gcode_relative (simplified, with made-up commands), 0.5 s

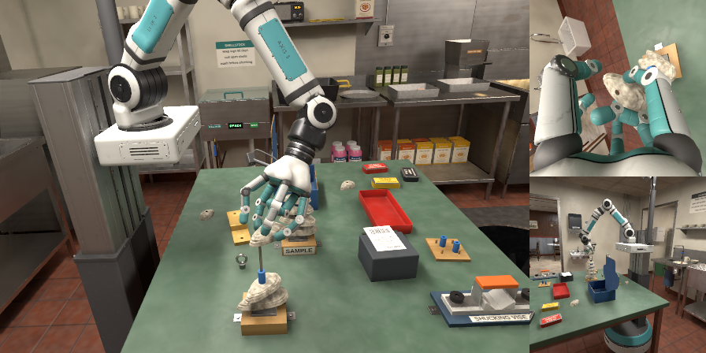R 391 -327 251, -44 -47 -76, 85 5 -52, 49, tips 0 -49 146, 26 -10 148, -12 -17 93, -17 22 148, -47 -15 147. Base. Camera 420 -933 633, -4 91 -41, 100 2 -5

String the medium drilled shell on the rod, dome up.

G91 G1 X-14.6 Y11.2 Z-29.7 A0.0 B0.0 C0.0 S34.5
